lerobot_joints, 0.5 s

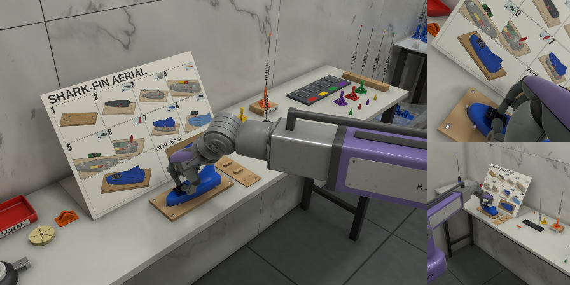R joints -20 88 88 -17 -53 33, 702 207 37, 2 5 -100, 99 -10 1, 0, tips 18 35 104, 19 59 104, 7 32 73, -8 29 66, -17 31 58. Torso joints 558. Base. Camera 161 682 629, 57 -62 -54, -73 -68 0
{"j1.pos": -19.7, "j2.pos": 87.7, "j3.pos": 88.5, "j4.pos": -16.5, "j5.pos": -52.9, "j6.pos": 32.6, "grip.pos": 0, "thumb_x.pos": 18.2, "thumb_y.pos": 34.8, "thumb_z.pos": 104.5, "index_x.pos": 18.7, "index_y.pos": 59.1, "index_z.pos": 104.2, "middle_x.pos": 6.7, "middle_y.pos": 32.4, "middle_z.pos": 72.7, "ring_x.pos": -7.7, "ring_y.pos": 28.9, "ring_z.pos": 65.7, "little_x.pos": -17.0, "little_y.pos": 31.3, "little_z.pos": 58.2, "t1.pos": 557.5, "forward.pos": 0.0, "left.pos": 0.0, "turn_left.pos": 0.0}

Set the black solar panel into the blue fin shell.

{"j1.pos": -19.2, "j2.pos": 87.2, "j3.pos": 86.0, "j4.pos": -14.8, "j5.pos": -51.4, "j6.pos": 29.8, "grip.pos": 0, "thumb_x.pos": 16.2, "thumb_y.pos": 36.8, "thumb_z.pos": 102.5, "index_x.pos": 19.1, "index_y.pos": 53.5, "index_z.pos": 101.4, "middle_x.pos": 6.7, "middle_y.pos": 32.3, "middle_z.pos": 72.5, "ring_x.pos": -7.8, "ring_y.pos": 28.9, "ring_z.pos": 64.2, "little_x.pos": -16.4, "little_y.pos": 31.4, "little_z.pos": 58.9, "t1.pos": 557.5, "forward.pos": 0.0, "left.pos": -0.1, "turn_left.pos": 0.0}
